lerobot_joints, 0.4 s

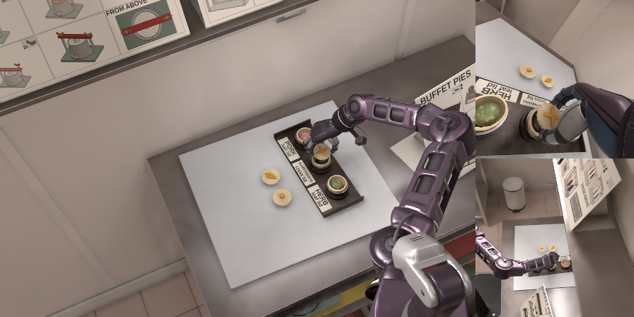R joints 76 120 -102 88 133 -42 -62, 218 -584 92, 0 0 -100, 100 10 0, 45, tips 13 10 104, 19 67 105, 5 68 105, -8 35 50, -18 35 45. Torso joints 686. Base. Camera 239 305 1374, 14 -55 -83, -99 -12 -9
{"j1.pos": 76.0, "j2.pos": 120.1, "j3.pos": -102.0, "j4.pos": 88.1, "j5.pos": 133.4, "j6.pos": -42.0, "j7.pos": -61.5, "grip.pos": 56, "thumb_x.pos": 12.6, "thumb_y.pos": 9.8, "thumb_z.pos": 104.4, "index_x.pos": 19.4, "index_y.pos": 67.0, "index_z.pos": 104.8, "middle_x.pos": 5.4, "middle_y.pos": 67.7, "middle_z.pos": 105.2, "ring_x.pos": -8.4, "ring_y.pos": 34.8, "ring_z.pos": 49.5, "little_x.pos": -18.2, "little_y.pos": 34.6, "little_z.pos": 44.7, "t1.pos": 685.9, "forward.pos": 0.0, "left.pos": 0.0, "turn_left.pos": 0.0}

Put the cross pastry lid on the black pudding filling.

{"j1.pos": 75.7, "j2.pos": 120.0, "j3.pos": -101.7, "j4.pos": 88.4, "j5.pos": 133.3, "j6.pos": -41.8, "j7.pos": -61.1, "grip.pos": 36, "thumb_x.pos": 12.6, "thumb_y.pos": 15.9, "thumb_z.pos": 104.3, "index_x.pos": 19.1, "index_y.pos": 63.6, "index_z.pos": 104.4, "middle_x.pos": 5.4, "middle_y.pos": 64.6, "middle_z.pos": 105.2, "ring_x.pos": -8.4, "ring_y.pos": 34.9, "ring_z.pos": 49.4, "little_x.pos": -17.8, "little_y.pos": 34.6, "little_z.pos": 44.5, "t1.pos": 685.9, "forward.pos": 0.0, "left.pos": 0.0, "turn_left.pos": 0.0}
